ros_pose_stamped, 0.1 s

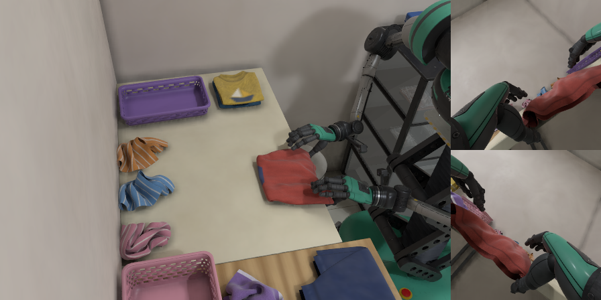R 452 -178 769, 83 19 -53, 51 13 85, 87, tips 15 -3 125, 21 97 126, 4 99 126, -13 100 122, -28 100 105. L 446 13 778, 82 -22 -53, -51 14 -85, 82, tips 15 2 125, 21 -94 128, 4 -97 125, -13 -98 122, -28 -95 107. Base. Camera 900 777 1772, -15 -70 -69, -98 20 0
right_pose: {position: {x: 0.4516, y: -0.1779, z: 0.7687}, orientation: {x: 0.540, y: 0.687, z: 0.378, w: 0.306}}
right_gripper: {position: 0.0865}
right_thumb: {thumb_x: 0.0148, thumb_y: -0.0031, thumb_z: 0.1251}
right_index: {index_x: 0.0212, index_y: 0.0974, index_z: 0.1260}
right_middle: {middle_x: 0.0037, middle_y: 0.0994, middle_z: 0.1256}
right_ring: {ring_x: -0.0128, ring_y: 0.0998, ring_z: 0.1220}
right_little: {little_x: -0.0281, little_y: 0.1002, little_z: 0.1046}
left_pose: {position: {x: 0.4457, y: 0.0129, z: 0.7780}, orientation: {x: -0.529, y: 0.695, z: -0.387, w: 0.295}}
left_gripper: {position: 0.0822}
left_thumb: {thumb_x: 0.0151, thumb_y: 0.0017, thumb_z: 0.1247}
left_index: {index_x: 0.0209, index_y: -0.0939, index_z: 0.1276}
left_middle: {middle_x: 0.0041, middle_y: -0.0971, middle_z: 0.1255}
left_ring: {ring_x: -0.0125, ring_y: -0.0976, ring_z: 0.1220}
left_little: {little_x: -0.0275, little_y: -0.0949, little_z: 0.1071}
base: {forward: 0.0000, left: 0.0000, turn_left: 0.000}

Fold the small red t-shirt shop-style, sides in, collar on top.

right_pose: {position: {x: 0.4484, y: -0.1788, z: 0.7738}, orientation: {x: 0.540, y: 0.687, z: 0.378, w: 0.306}}
right_gripper: {position: 0.0782}
right_thumb: {thumb_x: 0.0148, thumb_y: 0.0024, thumb_z: 0.1241}
right_index: {index_x: 0.0212, index_y: 0.0913, index_z: 0.1250}
right_middle: {middle_x: 0.0037, middle_y: 0.0942, middle_z: 0.1251}
right_ring: {ring_x: -0.0127, ring_y: 0.0919, ring_z: 0.1220}
right_little: {little_x: -0.0276, little_y: 0.0932, little_z: 0.1076}
left_pose: {position: {x: 0.4422, y: 0.0147, z: 0.7806}, orientation: {x: -0.529, y: 0.695, z: -0.387, w: 0.295}}
left_gripper: {position: 0.0777}
left_thumb: {thumb_x: 0.0151, thumb_y: -0.0050, thumb_z: 0.1247}
left_index: {index_x: 0.0210, index_y: -0.1031, index_z: 0.1250}
left_middle: {middle_x: 0.0041, middle_y: -0.0887, middle_z: 0.1255}
left_ring: {ring_x: -0.0125, ring_y: -0.0864, ring_z: 0.1220}
left_little: {little_x: -0.0275, little_y: -0.0904, little_z: 0.1091}
base: {forward: -0.0002, left: 0.0000, turn_left: 0.000}
